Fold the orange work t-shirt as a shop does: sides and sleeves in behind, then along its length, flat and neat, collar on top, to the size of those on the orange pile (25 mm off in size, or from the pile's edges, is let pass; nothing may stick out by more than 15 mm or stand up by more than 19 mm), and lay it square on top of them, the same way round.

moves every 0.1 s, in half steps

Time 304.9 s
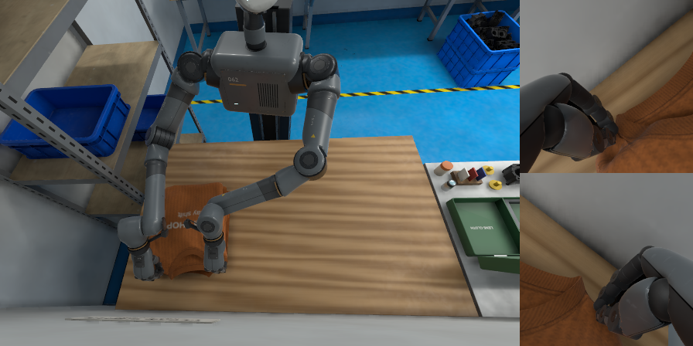C561 R387721276500600504498504400000t517546622i524555624m506550624r487552621e388672388 L442720281500600505501495600000t518449621i525440625m506449624r487447621e524652342

R501488504499500501500t500492501i500501500m500506501r500503500 L500490506t499511502i500503499m500495501r500498500
R500492506t500490501i501507500m500508501r499507500 L498492507t500510501i500496499m500493500r500495500
R500494506500502500500t500496500i500503500m500503500r500503500 L498492507499500501500t500504500i500498500m500498500r500498500
R500494506499502499500t500492500i501508500m500507500r499508500 L498492507497500500500t500509500i501492500m500492500r499492500
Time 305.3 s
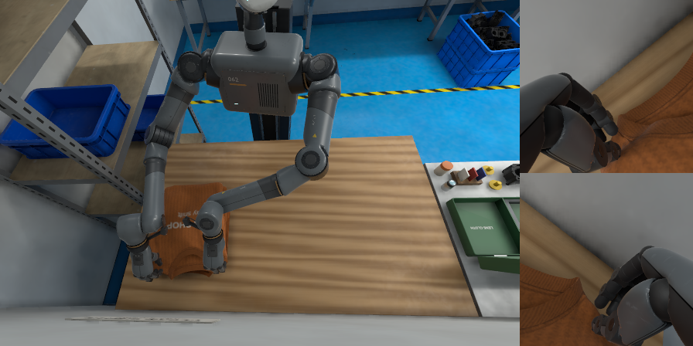C561 R387718277500600503498503400010t517534623i525560624m506560624r486560621e387672390 L442718282500600504501496600008t517465623i525440624m506441624r486440621e525652342

R500492506499502499500t500497500i500502500m500503500r500503500 L498494507t500503500i500498500m500497500r500497500
R500492506t500493500i501507500m500507500r499507500 L497492508t500507500i501494500m500493500r499493500
R500494506499502501500t500497500i500503500m500503500r500503500 L498492507t500503500i500498500m500497500r500498500
R500494506t500492500i501507500m500507500r499507500 L501492507t500508500i501492500m500493500r499493500
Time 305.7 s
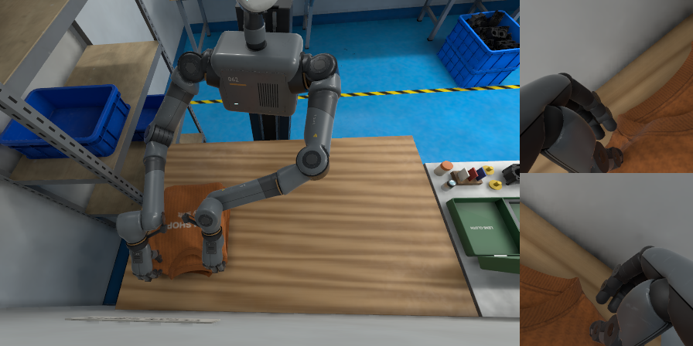C561 R387717278501600503497503400020t517529623i525565624m506565624r486565621e386673392 L442716284500600503501497600020t517471623i525435624m506435624r486434621e525651342

R500492506500502500500i501506500m500506500r499506500 L500494508499500501500m500494500r499494500
R501494504 Lt500505500
hold
R499500501 L497500500
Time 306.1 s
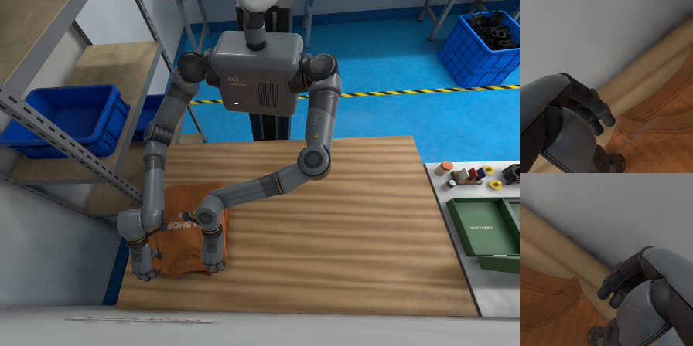C561 R387715279500600502496502400033t517522623i526572624m506572624r485572621e385673392 L442715285500600502501498600033t517478623i526429624m506428624r485428621e526651341

hold
R500500500
hold
hold
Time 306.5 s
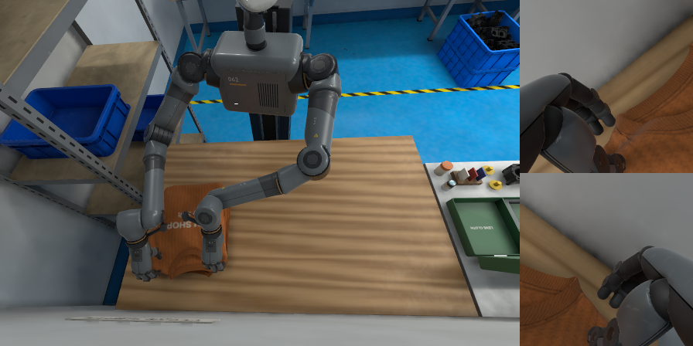C561 R387716280500600502496502400034t517522623i526572624m506572624r485572621e385673392 L441715285500600503501497600033t517478623i526428624m506428624r485428621e526651341

R501506501500502500500t500499500m500501500r500501500 L500506500i500499500r500501500
R501514504t500498500i500501500m500502500 L500514500
R501518507500502500500r500501500 L500516500i500501500m500501500
R500516506t500498500i500502500r500502500 L500516500t500499500
